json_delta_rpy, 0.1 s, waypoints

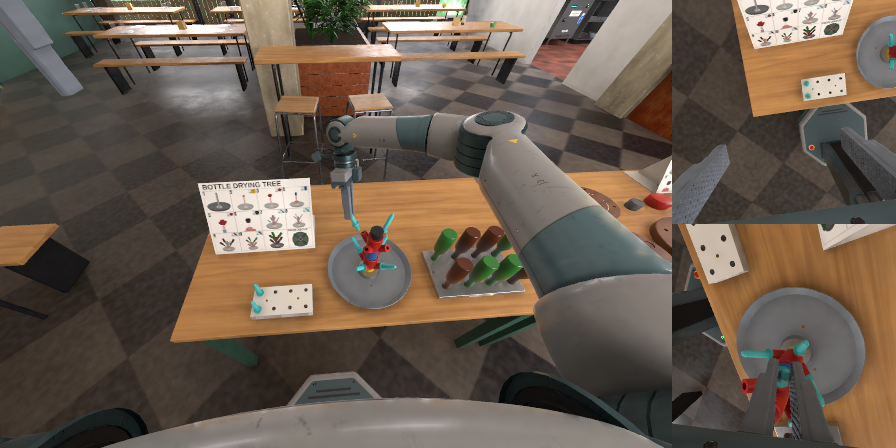R 627 -84 268, -31 -9 -95, 87 -42 -25, 14. L 448 359 723, 0 0 -100, 0 -100 0, 128. Base. Camera 133 -4 818, 64 -5 -77, -7 -100 0

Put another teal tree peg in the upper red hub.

{"right": {"position": {"x": 5.1, "y": -9.3, "z": 2.6}, "rotation": {"roll": -1.4, "pitch": 0.3, "yaw": -1.1}, "grip": 0.00}, "left": {"position": {"x": -0.2, "y": 0.7, "z": -0.1}, "rotation": {"roll": 0.0, "pitch": -0.1, "yaw": 0.0}}, "base": {"forward": 0.0, "left": 0.1, "turn_left": 0.0}}
